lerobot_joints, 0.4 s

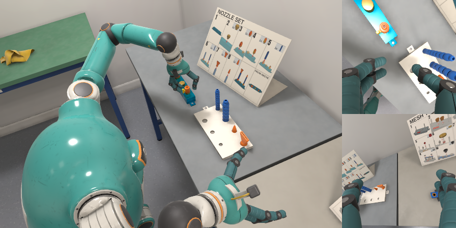R joints 25 79 51 139 -90 89 -26, 388 -320 329, 83 25 -50, 2 -91 -42, 126, tips 0 -75 146, 12 74 147, -12 74 147. L joints 92 84 -56 123 -86 90 25, 445 254 141, 22 -1 -98, 78 -60 18, 45, tips 0 32 145, 12 -30 146, -12 -30 146. Torso joints 448. Base. Camera 175 -558 885, 15 68 -72, 92 -36 -14
{"right_j1.pos": 25.0, "right_j2.pos": 79.3, "right_j3.pos": 51.1, "right_j4.pos": 138.8, "right_j5.pos": -89.8, "right_j6.pos": 88.6, "right_j7.pos": -25.9, "right_grip.pos": 100, "right_thumb_x.pos": 0.0, "right_thumb_y.pos": -74.9, "right_thumb_z.pos": 145.6, "right_index_x.pos": 11.5, "right_index_y.pos": 73.6, "right_index_z.pos": 146.7, "right_middle_x.pos": -11.5, "right_middle_y.pos": 73.6, "right_middle_z.pos": 146.7, "left_j1.pos": 91.6, "left_j2.pos": 83.8, "left_j3.pos": -56.1, "left_j4.pos": 122.9, "left_j5.pos": -86.4, "left_j6.pos": 89.6, "left_j7.pos": 25.1, "left_grip.pos": 36, "left_thumb_x.pos": 0.0, "left_thumb_y.pos": 31.7, "left_thumb_z.pos": 145.2, "left_index_x.pos": 11.5, "left_index_y.pos": -30.3, "left_index_z.pos": 146.3, "left_middle_x.pos": -11.5, "left_middle_y.pos": -30.2, "left_middle_z.pos": 146.2, "t1.pos": 447.8, "forward.pos": 0.0, "left.pos": 0.0, "turn_left.pos": 0.0}

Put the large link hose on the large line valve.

{"right_j1.pos": 25.0, "right_j2.pos": 79.2, "right_j3.pos": 51.1, "right_j4.pos": 138.9, "right_j5.pos": -89.8, "right_j6.pos": 88.6, "right_j7.pos": -25.9, "right_grip.pos": 100, "right_thumb_x.pos": 0.0, "right_thumb_y.pos": -74.9, "right_thumb_z.pos": 145.6, "right_index_x.pos": 11.5, "right_index_y.pos": 73.6, "right_index_z.pos": 146.8, "right_middle_x.pos": -11.5, "right_middle_y.pos": 73.6, "right_middle_z.pos": 146.8, "left_j1.pos": 95.6, "left_j2.pos": 78.1, "left_j3.pos": -57.1, "left_j4.pos": 124.1, "left_j5.pos": -89.6, "left_j6.pos": 89.9, "left_j7.pos": 82.4, "left_grip.pos": 36, "left_thumb_x.pos": 0.0, "left_thumb_y.pos": 31.9, "left_thumb_z.pos": 145.2, "left_index_x.pos": 11.5, "left_index_y.pos": -30.4, "left_index_z.pos": 146.3, "left_middle_x.pos": -11.5, "left_middle_y.pos": -30.3, "left_middle_z.pos": 146.1, "t1.pos": 447.9, "forward.pos": -0.2, "left.pos": 0.1, "turn_left.pos": 0.0}
